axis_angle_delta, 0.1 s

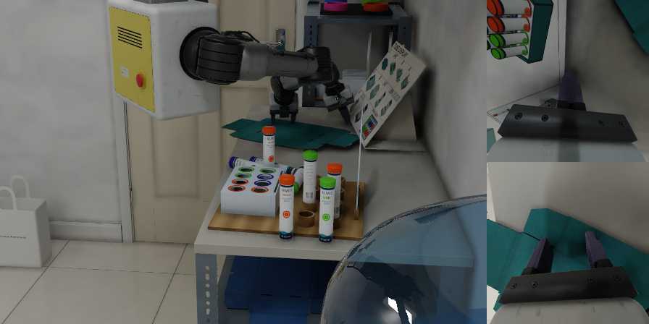R 552 235 884, 29 46 -84, 86 -51 2, 57. L 749 130 882, 38 -18 -91, -70 59 -41, 0. Base. Camera -740 -1608 1528, 49 80 -34, 85 -52 0

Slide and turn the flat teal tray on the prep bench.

right position: -1.3 0.3 -2.1; rotation: -0.17 0.83 0.53 1.3; gripper: 6.0
left position: 0.3 -0.7 0.3; rotation: -0.11 -0.89 -0.44 1.7; gripper: 0.5
base: 0.0 0.0 0.0
